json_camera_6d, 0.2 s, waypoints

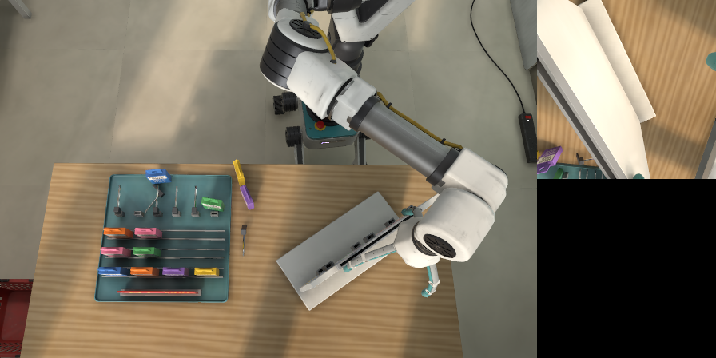R 256 156 828, 0 31 95, -38 88 -29, 175, tips 0 -96 199, 83 48 200, -77 62 198. Base. Camera 1139, 0 -30 -95
{"arm": {"position": [0.256, 0.156, 0.828], "rotation": [0.926, 0.356, -0.122, -0.377, 0.881, -0.288], "gripper": 0.175, "thumb": [0.000, -0.096, 0.199], "index": [0.083, 0.048, 0.200], "middle": [-0.077, 0.062, 0.198]}, "base": [0.000, 0.000, 0.000]}

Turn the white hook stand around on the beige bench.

{"arm": {"position": [0.249, 0.157, 0.824], "rotation": [0.808, 0.565, -0.167, -0.589, 0.768, -0.252], "gripper": 0.175, "thumb": [0.000, -0.083, 0.203], "index": [0.083, 0.048, 0.200], "middle": [-0.120, 0.040, 0.184]}, "base": [0.000, 0.000, 0.000]}
